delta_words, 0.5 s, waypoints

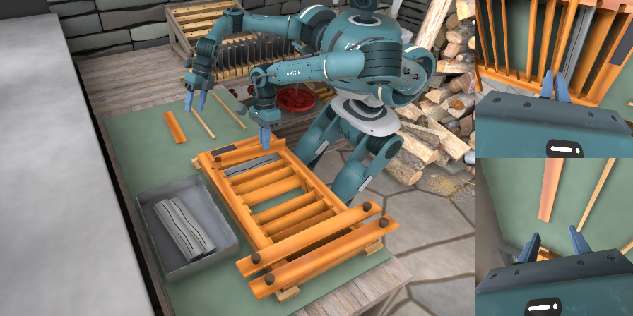R -155 624 994, -25 92 -30, 55 39 74, 56. L 82 614 769, 5 97 -24, -43 24 87, 6. Base. Camera 1544, 0 66 76, 100 0 0

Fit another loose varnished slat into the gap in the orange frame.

R left 95 down 43 away 37 tipaway 13 cw 28 tipright 19 L right 29 down 34 near 78 tipnear 24 tipright 10 close 6 B500500500
